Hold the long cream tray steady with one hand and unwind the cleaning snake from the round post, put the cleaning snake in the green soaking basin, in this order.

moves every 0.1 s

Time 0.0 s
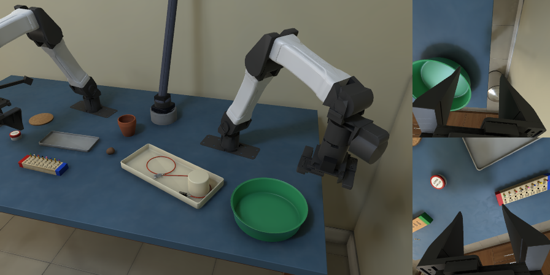C534 R350641467502600502590499456075 L581645413500600501591500457075

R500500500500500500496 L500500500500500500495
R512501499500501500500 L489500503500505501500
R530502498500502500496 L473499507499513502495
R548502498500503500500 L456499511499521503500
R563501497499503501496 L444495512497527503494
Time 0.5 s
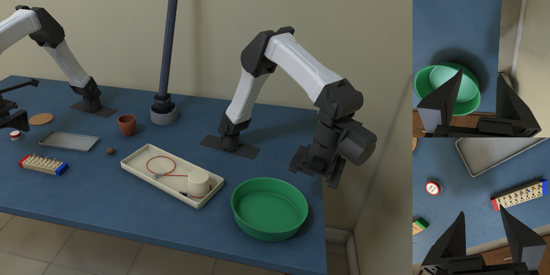C534 R358643467503600504590499456063 L574646417498600504586504449059

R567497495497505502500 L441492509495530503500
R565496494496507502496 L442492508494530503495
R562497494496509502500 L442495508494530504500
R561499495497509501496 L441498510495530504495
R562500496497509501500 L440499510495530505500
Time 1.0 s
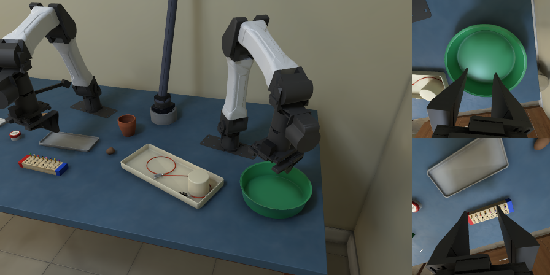C534 R382643466502600503589500455055 L551644422495600501563504422049

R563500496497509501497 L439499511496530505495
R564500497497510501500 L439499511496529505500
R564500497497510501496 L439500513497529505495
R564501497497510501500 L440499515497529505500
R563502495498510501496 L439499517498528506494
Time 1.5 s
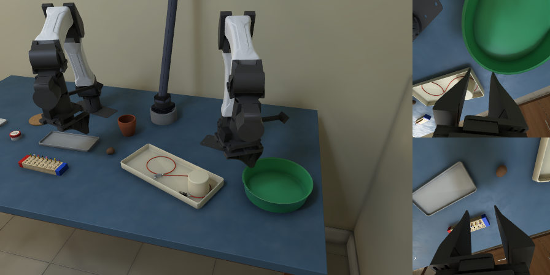C534 R406643465502600502587499451044 L529643426491600500530503405033

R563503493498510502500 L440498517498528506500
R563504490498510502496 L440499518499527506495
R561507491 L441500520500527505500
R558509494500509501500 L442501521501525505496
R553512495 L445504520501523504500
